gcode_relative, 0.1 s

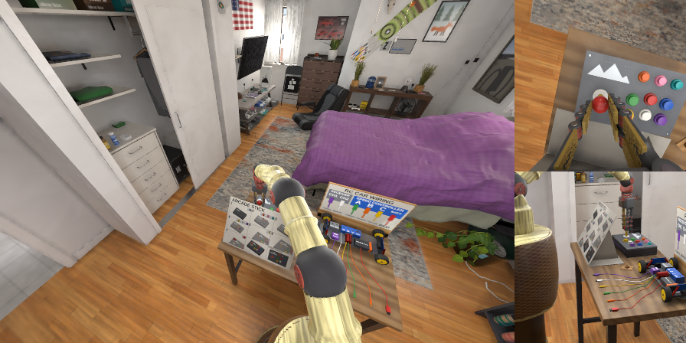R 795 175 119, 1 0 -100, -7 -100 0, 32. Base. Camera 66 194 1021, 75 0 -66, 0 -100 0

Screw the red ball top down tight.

G91 G1 X0.0 Y0.0 Z0.0 A0.0 B0.1 C-11.2 S23.9
